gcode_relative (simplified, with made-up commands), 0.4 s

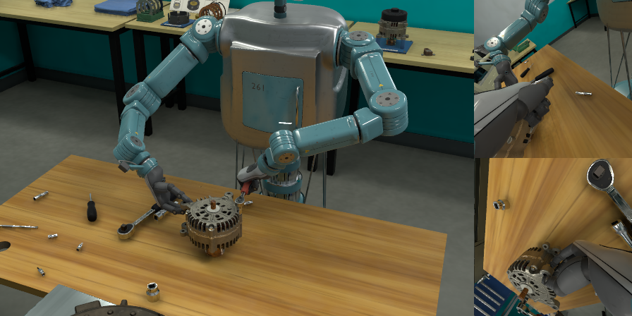R 563 -92 130, 13 99 1, 0 1 -100, 7, tips 19 38 123, 22 67 126, 4 53 121. L 433 55 99, -15 7 -99, -5 100 7, 0, tips 54 -100 78, 24 -43 57, 5 -40 54. Base. Camera 1671 512 958, -81 -33 -48, -38 93 -1

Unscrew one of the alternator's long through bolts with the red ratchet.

T1 G91 G1 X0.0 Y0.0 Z0.0 A0.0 B0.0 C0.0 S0.4
T2 G91 G1 X7.4 Y-33.5 Z0.1 A-0.1 B-0.3 C15.8 S0.0
